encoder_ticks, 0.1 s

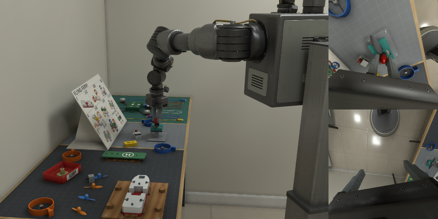R joints 151 17 -116 125 -50 44 -159, 369 -116 475, 0 0 -100, 0 100 0, 110. L joints 88 22 -127 51 -57 21 -115, 646 349 94, 0 0 -100, -88 -48 0, 23. Torso joints 876. Camera -937 757 619, 92 -26 -28, -27 -96 0
3761,2242,728,3472,1482,2544,234,110,3049,2303,600,2633,1394,2288,735,23,876

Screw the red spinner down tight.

3761,2242,728,3472,1482,2544,235,110,3050,2302,596,2634,1398,2290,624,33,876
